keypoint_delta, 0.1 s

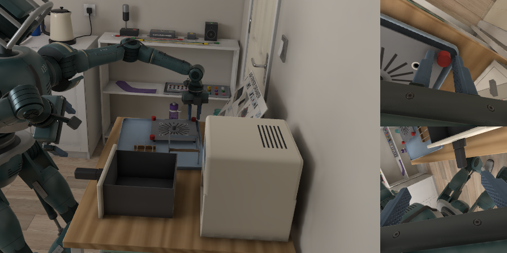R -301 508 959, 17 70 69, -4 71 -71, 110. L 58 768 1654, 0 100 0, 97 0 24, 30. Base. Camera 1587, 2 44 90, 100 -5 0

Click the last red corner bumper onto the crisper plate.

R500500500 L498489497500500499500500501 B500500500
